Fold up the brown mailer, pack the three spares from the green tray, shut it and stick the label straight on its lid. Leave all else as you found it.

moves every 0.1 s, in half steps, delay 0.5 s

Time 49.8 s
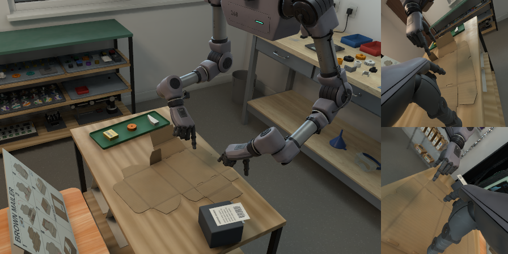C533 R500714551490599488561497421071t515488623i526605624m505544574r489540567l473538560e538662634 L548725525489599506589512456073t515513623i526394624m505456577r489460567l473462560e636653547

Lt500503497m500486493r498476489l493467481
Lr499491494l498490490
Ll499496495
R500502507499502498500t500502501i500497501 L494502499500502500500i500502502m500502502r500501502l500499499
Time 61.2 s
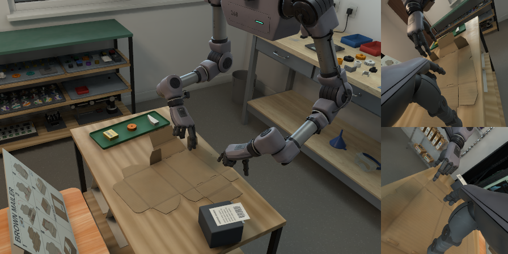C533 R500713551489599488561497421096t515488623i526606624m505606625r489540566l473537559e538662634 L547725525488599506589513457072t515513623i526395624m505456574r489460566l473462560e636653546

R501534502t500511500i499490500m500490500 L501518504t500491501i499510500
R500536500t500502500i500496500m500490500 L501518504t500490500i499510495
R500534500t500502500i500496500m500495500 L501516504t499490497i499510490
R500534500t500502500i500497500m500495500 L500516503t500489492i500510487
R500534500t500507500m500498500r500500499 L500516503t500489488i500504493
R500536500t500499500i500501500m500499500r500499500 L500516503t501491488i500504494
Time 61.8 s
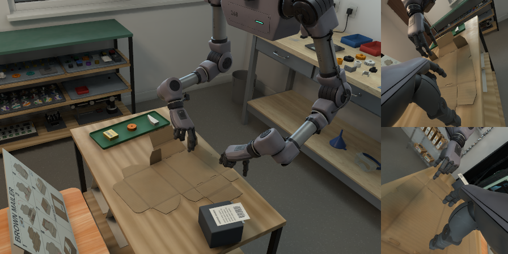C533 R500717551489599488561497421083t515500625i525596626m505600625r489540566l473537559e538662634 L547727525488599506589513457060t515506624i525406626m505456574r489460566l473462560e636654547

R500536500t500501500i500499500m500499500 L500516503t500496494
R501534502t500499500i500499500m500498500 L501518504t500499500i500501499
R500534500 L502518503t500495500i500506498m500500498r500500498l500500498
R500534500m500499500r500501500 L501516502497502500500t500499498i500500499m500501500r500500499l500501500
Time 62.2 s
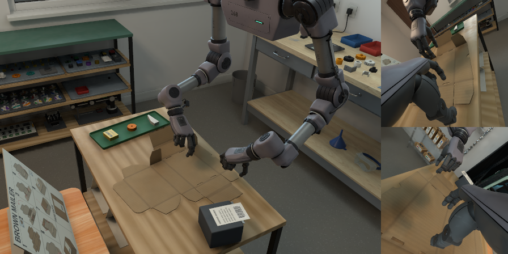C533 R500726551490599488561497421071t515505625i524590626m505591625r489540566l473537559e536662633 L548731526488599506589513457036t515490617i524421613m505456574r489460566l473462560e634655548

R500530500 L500516500m500500501l500500501
R500528500 L500518503500500500500t500501498i500497501m500500501r500500501l500500501
R501524502 L500518503
R500522500 L501516502
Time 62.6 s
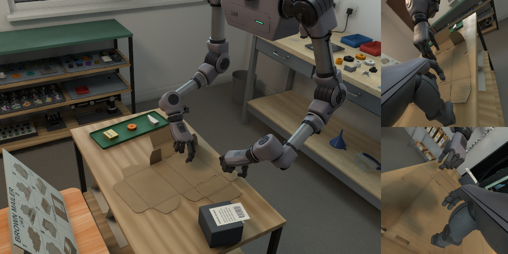C533 R500733551490599488561497421069t515505625i524589626m505589625r489539566l473537559e535662632 L548734527488599506589513457029t516485611i524424610m505456574r489460566l473462559e632655549

R500522503 L500516500
L498516501
L498518501
L501520502
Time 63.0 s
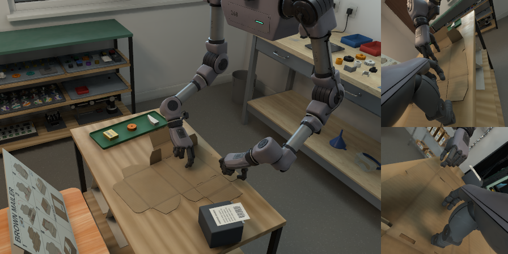C533 R500738551489599488560497420070t515504625i524589626m505589625r489540566l473537559e533662631 L548738527488599506589513457029t516484609i524423610m505457574r489460566l473463560e631656550

L500514500
Rt499502500
Lt499501501
hold
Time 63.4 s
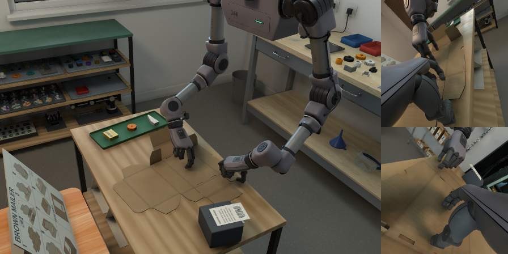C533 R500738551489599489560498420071t515504624i524590625m505589625r489540566l473537559e533662631 L548742527488599506589513457029t516484608i524423610m505457574r489460566l473463560e628657550

L500506503
L496504508
Rt499503501 L491502514t498502502
L485502519
